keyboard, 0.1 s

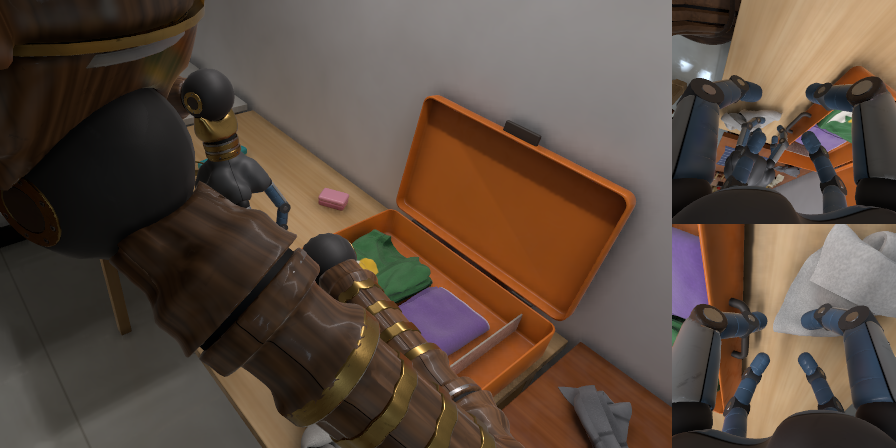R 76 767 607, 17 97 20, -98 19 -8, 64, tips 0 -42 179, 42 0 179, 0 42 179, -42 0 179. L -110 632 741, 22 97 -13, -38 21 90, 80, tips 0 49 179, 49 0 179, 0 -50 179, -49 0 179. Base. Camera 850, 5 61 79, 100 -8 0

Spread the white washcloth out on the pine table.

R> f5
